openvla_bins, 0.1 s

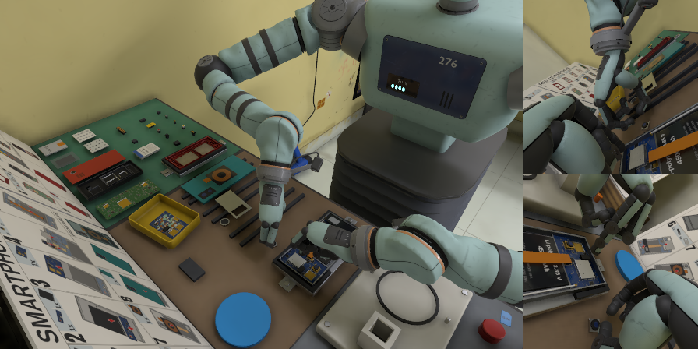R 20 125 658, -2 80 60, -23 58 -78, 3, tips 14 28 90, 15 50 92, 6 37 62. L 73 137 595, -36 56 74, 83 55 -1, 0, tips 18 -37 67, 14 -40 105, 5 -37 62. Base. Camera 537, 1 -77 -64

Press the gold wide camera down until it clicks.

128 128 128 128 128 128 10 128 128 128 128 128 128 128 128 128 135 131 126 128 128 128 0 128 128 128 128 128 128 128 128 128 128 128 128
